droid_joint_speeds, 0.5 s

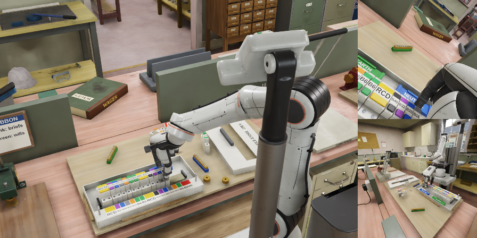R joints -24 -9 135 -45 28 49, 502 157 98, 0 0 -100, 100 -1 0, 23, tips 21 36 176, 22 97 178, 9 64 89, -14 60 80, -31 59 72. Torso joints 424. Base. Camera -524 566 1009, 77 -36 -53, -44 -90 -3

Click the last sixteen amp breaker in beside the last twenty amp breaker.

[0.00, -0.01, -0.01, 0.03, 0.02, -0.05, 0.82, -0.002, -0.031, 0.006, -0.003, 0.031, 0.007, 0.000, 0.000, 0.000, 0.000, -0.002, 0.000, 0.000, 0.000, 0.000, 0.002, 0.000, 0.000, 0.000]
